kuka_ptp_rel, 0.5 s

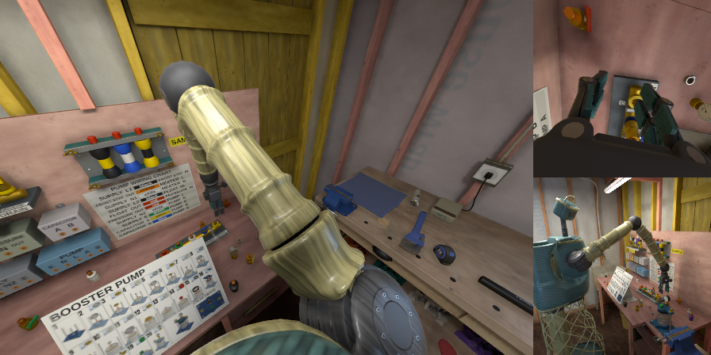R joints 122 6 -15 94 20 -30 76, 765 -415 119, 0 -1 -100, -96 29 0, 56. Torso joints 757. Base. Head -49 35. Camera 108 -66 822, 53 -62 -58, -76 -65 0

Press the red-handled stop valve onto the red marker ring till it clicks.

PTP_REL {A1 -1.95, A2 12.28, A3 6.81, A4 -11.20, A5 -22.03, A6 -2.78, A7 -39.30}
